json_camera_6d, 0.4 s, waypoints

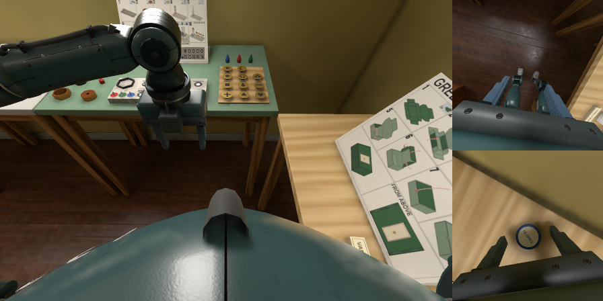R 795 136 497, 27 36 89, 67 59 -45, 86. L -91 -17 427, 0 61 79, 100 1 -1, 69. Base. Head 0 52. Camera 531, 0 -62 -79
{"right": {"position": [0.795, 0.136, 0.497], "rotation": [0.691, -0.718, 0.084, 0.671, 0.593, -0.446], "gripper": 0.086}, "left": {"position": [-0.091, -0.017, 0.427], "rotation": [0.007, -0.789, 0.615, 1.000, 0.005, -0.005], "gripper": 0.069}, "base": [0.000, 0.000, 0.000], "head": [-0.001, 0.908]}

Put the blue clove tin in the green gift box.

{"right": {"position": [0.795, 0.152, 0.518], "rotation": [0.690, -0.719, 0.084, 0.671, 0.593, -0.446], "gripper": 0.086}, "left": {"position": [-0.091, -0.017, 0.427], "rotation": [0.007, -0.789, 0.615, 1.000, 0.005, -0.005], "gripper": 0.069}, "base": [0.000, 0.000, 0.000], "head": [0.000, 0.906]}
